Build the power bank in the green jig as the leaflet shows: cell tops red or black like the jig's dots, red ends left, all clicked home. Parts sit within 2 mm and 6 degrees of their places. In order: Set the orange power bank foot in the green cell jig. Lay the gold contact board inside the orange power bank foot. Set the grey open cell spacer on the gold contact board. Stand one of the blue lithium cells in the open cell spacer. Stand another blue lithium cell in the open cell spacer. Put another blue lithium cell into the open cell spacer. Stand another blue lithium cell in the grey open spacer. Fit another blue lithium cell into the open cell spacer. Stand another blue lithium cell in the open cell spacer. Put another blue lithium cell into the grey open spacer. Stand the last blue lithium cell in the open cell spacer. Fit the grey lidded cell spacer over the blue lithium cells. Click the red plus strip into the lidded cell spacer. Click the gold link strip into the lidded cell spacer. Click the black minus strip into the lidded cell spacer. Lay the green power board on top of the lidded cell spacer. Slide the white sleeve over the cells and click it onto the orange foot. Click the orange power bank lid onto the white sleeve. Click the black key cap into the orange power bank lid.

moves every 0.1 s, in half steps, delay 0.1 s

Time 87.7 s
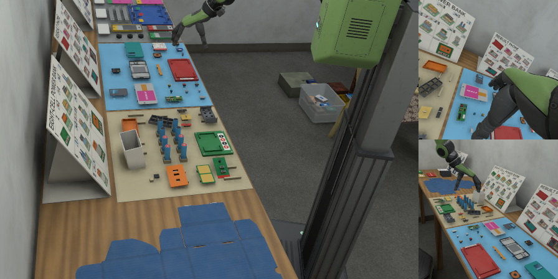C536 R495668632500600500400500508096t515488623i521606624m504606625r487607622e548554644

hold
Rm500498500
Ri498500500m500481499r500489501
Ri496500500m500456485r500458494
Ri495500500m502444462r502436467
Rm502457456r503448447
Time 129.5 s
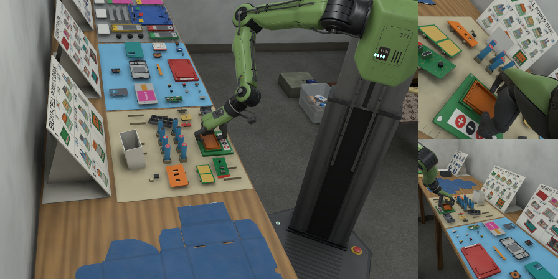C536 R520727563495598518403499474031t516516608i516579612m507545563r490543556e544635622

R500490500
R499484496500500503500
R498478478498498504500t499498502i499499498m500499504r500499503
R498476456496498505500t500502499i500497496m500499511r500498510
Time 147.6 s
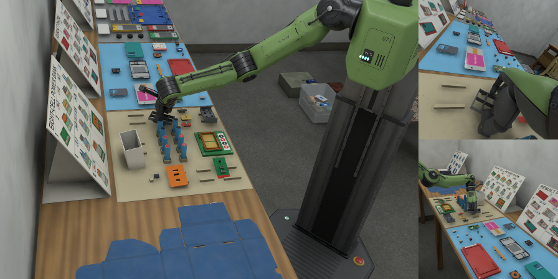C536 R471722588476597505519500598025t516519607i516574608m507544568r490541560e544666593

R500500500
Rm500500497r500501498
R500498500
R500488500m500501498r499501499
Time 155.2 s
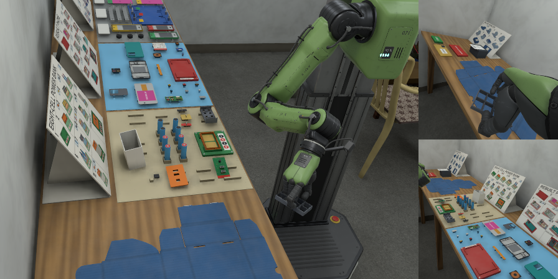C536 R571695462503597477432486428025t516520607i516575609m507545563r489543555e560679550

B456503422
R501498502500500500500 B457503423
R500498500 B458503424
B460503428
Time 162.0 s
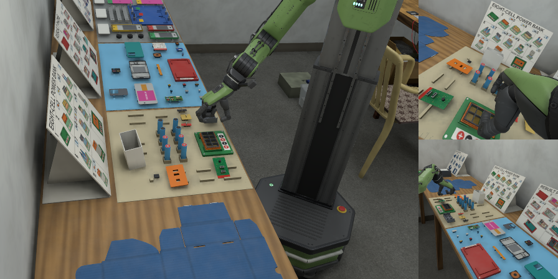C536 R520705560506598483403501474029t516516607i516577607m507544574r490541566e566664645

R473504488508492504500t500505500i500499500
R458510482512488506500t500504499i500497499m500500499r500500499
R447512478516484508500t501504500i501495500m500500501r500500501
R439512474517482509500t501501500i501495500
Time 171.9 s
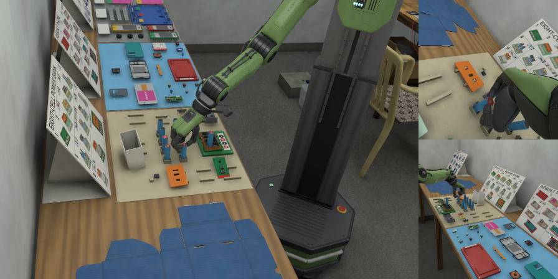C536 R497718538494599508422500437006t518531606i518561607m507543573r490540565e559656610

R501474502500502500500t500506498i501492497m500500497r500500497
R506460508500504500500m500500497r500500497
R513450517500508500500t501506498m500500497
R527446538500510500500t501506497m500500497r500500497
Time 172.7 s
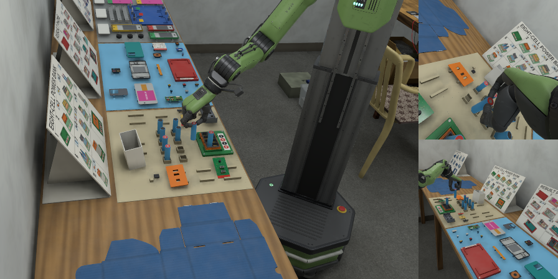C536 R504701549494599509416500446005t518532606i518560608m507544566r490541558e559660626

R526478533500508500500m500501498r500501499
R513490517
R504498505502502499500
Rm500501499r500501499
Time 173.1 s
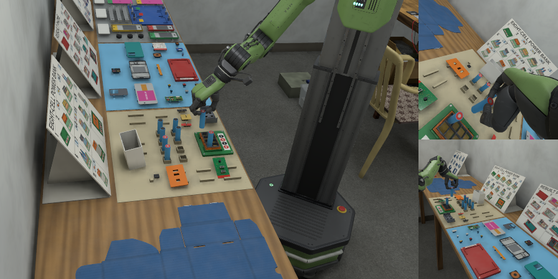C536 R510695557494599509413499451005t518532606i518560608m507544563r490542556e559661634

R502500499
R504500502
R513498517500496503500
R525498532496494505500
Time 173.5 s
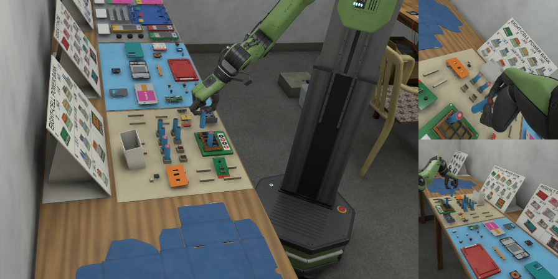C536 R510696557495599509412500452006t518532606i518560608m507545562r490543555e559661634

R525498536498496504500
R520502530
R513508517
R508516507500498500500
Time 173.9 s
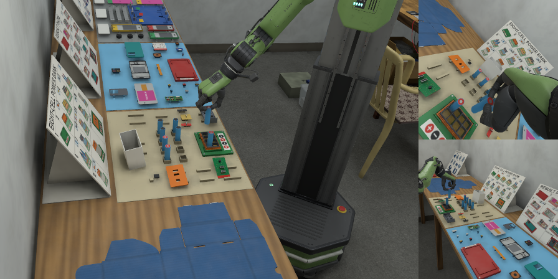C536 R514695564492599508414497449006t518532606i518560608m507545562r490543555e560662643

R503526500500494500500
R502534499500492500500
R501540502500490500500
R501544502500490500500
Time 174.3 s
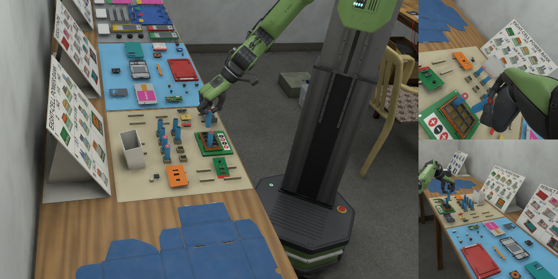C536 R516701565492599508416497446006t518532606i518560608m507545562r490543555e562662645

R502538499500492500500
R502528499500494500500
R500520500500496500500
R500516500
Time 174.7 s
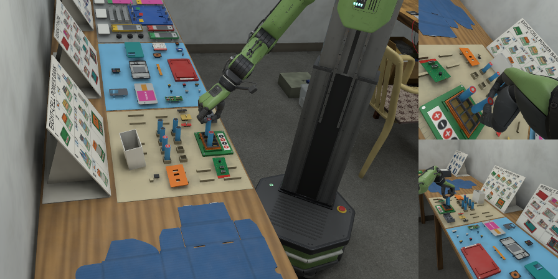C536 R516709565491599508419498441006t518532606i518560608m507545562r490543555e564663646

R500514500500498500500
R500512500498498501500
R500506500498498501500
hold
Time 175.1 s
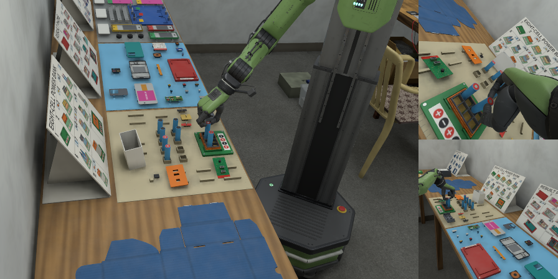C536 R516712565491599507421497439006t518532606i518560608m507545562r490543555e565664647

hold
R502504499500498500500
R502508499
R501508502500498500500
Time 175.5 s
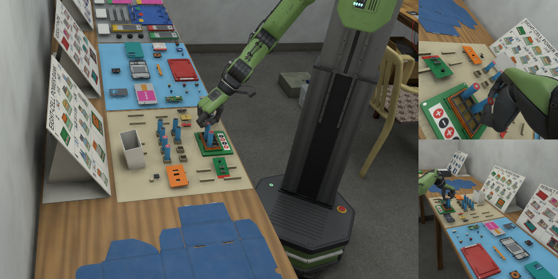C536 R516713565491599507421497438006t518532606i518560608m507545562r490543555e565664647

R501508502500498500500t500504499i501494497
Rt500501499i500498499
Rt500499500i500501500
Rt500498500i500502500
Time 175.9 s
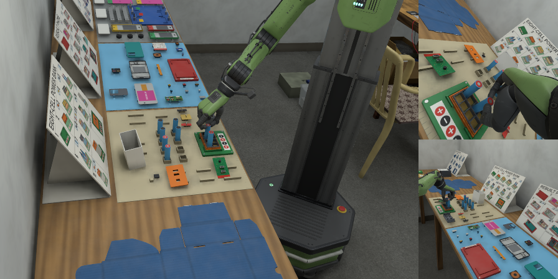C536 R516715565491599507422497438006t518532606i518560608m507545562r490543555e566664647

Rt500496501i500503500
Rt500497500
Ri500503500m500500501r500500501
Rt500500499m500499505r500498505
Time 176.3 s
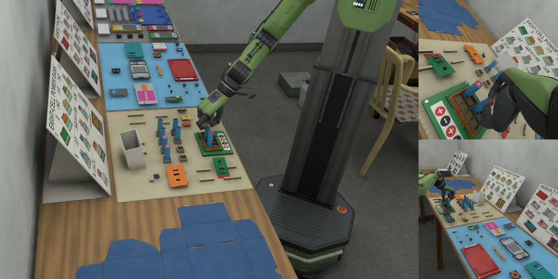C536 R516715565491599507422497438011t518529607i518564608m507545562r490543555e566664647

R500498500m500499506r500499505
R500488500500502500500i500500499m500500506r500499505
R496476498500504500500m500500506r500499506
R477472487498510501500t499500500m500499505
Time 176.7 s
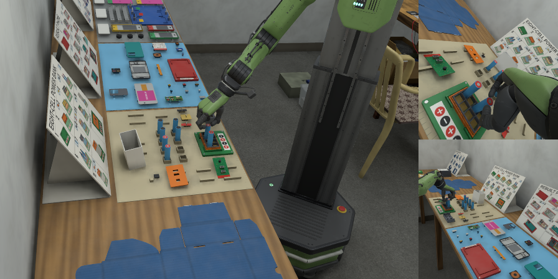C536 R516714565491599507422497438011t518528606i518565608m507544568r490542560e566664647

R456474476497514500500t499499500i499501500m500499504r500499504
R432486462497520500500
R414498455496524495500
R408504453495524494500
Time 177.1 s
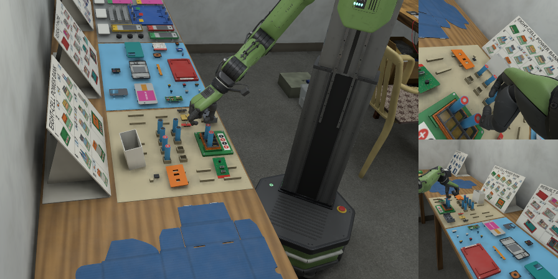C536 R507709560492599506415496447012t517528606i517566608m507543573r490540566e561662639

R409506454495524494500
R421504463495520494500
R434504470494516495500
R451504480493512498500
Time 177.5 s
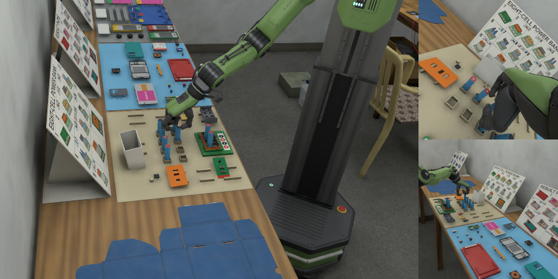C536 R490710551497600504408499461012t517528606i517566608m507544574r490540566e553655619

R467502487493508498500
R484500495
hold
R500500503500500500500
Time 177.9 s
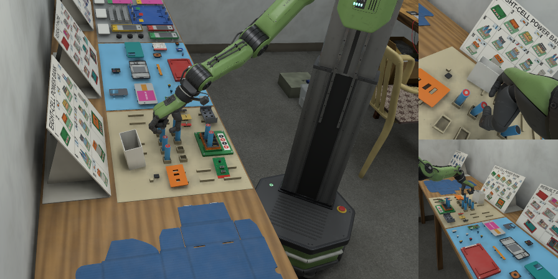C536 R481711546500600500405500469012t517528606i517566608m507544574r490540566e550650611

hold
hold
R500510500500498500500
R500522500500496500500
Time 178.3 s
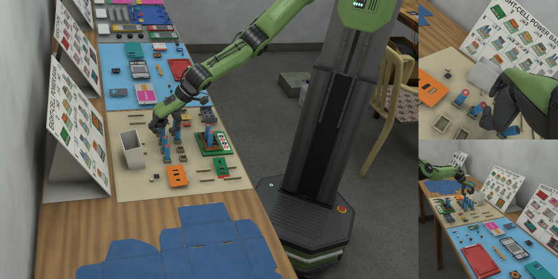C536 R480711547500600500405500469012t517528606i517566608m507544574r490540566e550650611

R502524499500496500500
R502522499500496500500
R500516500500496500500
R500512500
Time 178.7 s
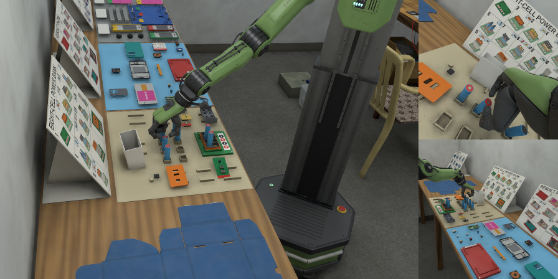C536 R481717547500600500406500466012t517528606i517566608m507544574r490540566e551650610

R500506500
hold
hold
Rt500505500i500495500
hold
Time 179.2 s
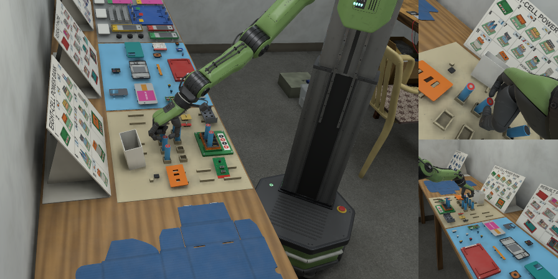C536 R480718547500600500406500465012t517528606i517566608m507544574r490540566e551650609

hold
Ri500495500
Rt500499500i500498499
Rt501501499i501496498m500500498r500500498
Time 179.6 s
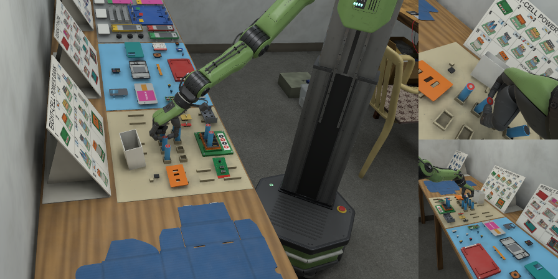C536 R480718547500600500406500465006t517531606i518561608m507544574r490540566e551650609

Rt501505497i501494496m500500497r500500497
Ri501495497m500500497
R500494500t500507497i501493497m500500497r500500497
R500484500500502500500m500500497r500500497
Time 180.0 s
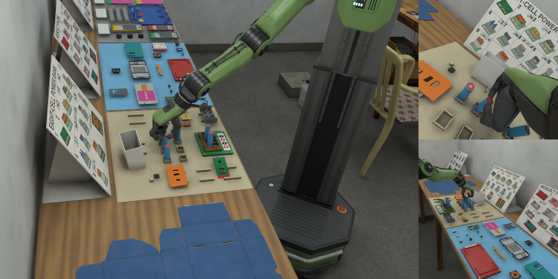C536 R480718547500600500406500465005t518532606i518561607m507544571r490540563e551650609

R503472500500504500500m500500497
R508460501501504502500m500500497r500500497
R522456503503502500500
R539458508503500500500m500500497r500501497
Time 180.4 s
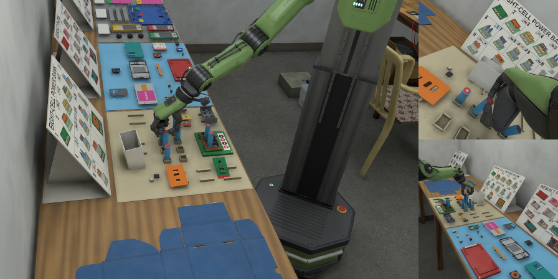C536 R482711547500600501405500467005t518532606i518561608m507544567r490540560e551651612

R554460511503496500500
R563462512501494502500
R569464514500494500500m500501498r500501499
R575464515500494500500
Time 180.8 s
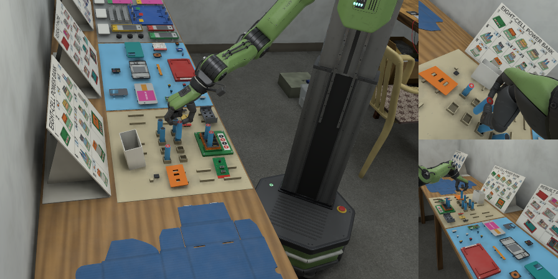C536 R493702550498600502406499465005t518532606i518561608m507544565r490541557e554656621

R575468515499494498500
R571476513499494498500r500501499
R561486511498494497500
R546498507498496497500
